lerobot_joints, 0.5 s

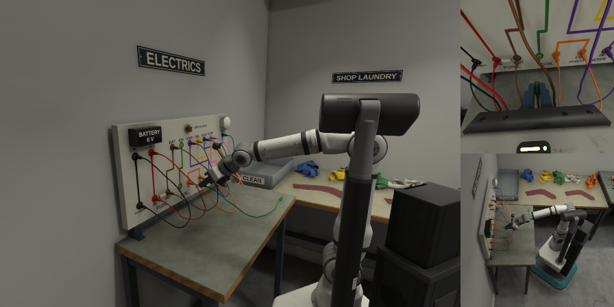R joints -47 -8 113 -17 25 20, 433 361 163, 61 48 -63, 62 -79 0, 10. Torso joints 231. Base. Camera -420 597 492, 90 -37 -23, -38 -93 0
{"j1.pos": -47.0, "j2.pos": -8.3, "j3.pos": 113.3, "j4.pos": -16.6, "j5.pos": 25.1, "j6.pos": 20.5, "grip.pos": 10, "t1.pos": 231.3, "forward.pos": 0.0, "left.pos": 0.0, "turn_left.pos": 0.0}

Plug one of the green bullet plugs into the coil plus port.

{"j1.pos": -44.7, "j2.pos": 4.0, "j3.pos": 108.0, "j4.pos": -17.4, "j5.pos": 17.5, "j6.pos": 20.5, "grip.pos": 0, "t1.pos": 231.3, "forward.pos": -0.1, "left.pos": 0.0, "turn_left.pos": 0.0}
